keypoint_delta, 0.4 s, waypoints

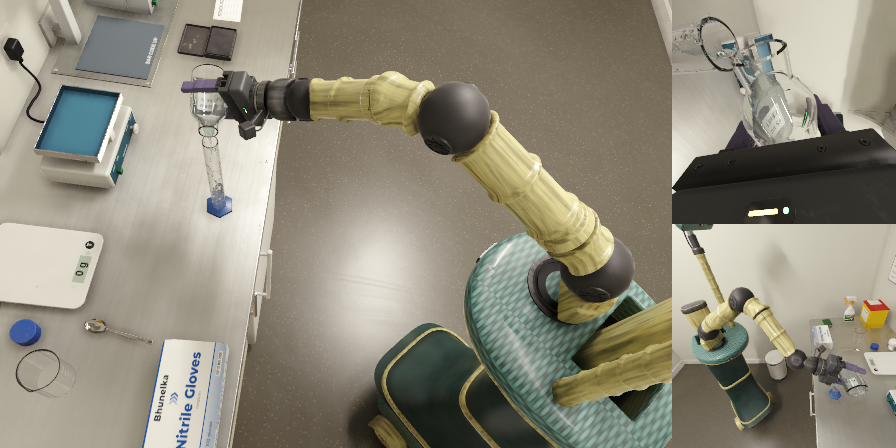R -165 787 662, -93 33 18, -35 -94 -5, 67. Camera 1053, 12 88 46, 99 -13 0

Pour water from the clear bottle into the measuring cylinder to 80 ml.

R499497498498493502502505499
